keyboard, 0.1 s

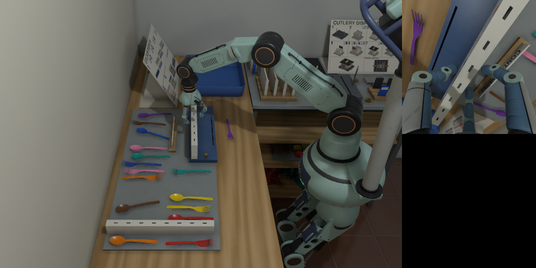R -21 1020 1311, 7 100 -2, -100 7 -3, 53, tips 0 -35 146, 29 17 147, -30 18 147. Base. Camera 1973, 1 65 76, 100 -2 0

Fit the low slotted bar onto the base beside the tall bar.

> a1 r10 s9 k1 q2 x1
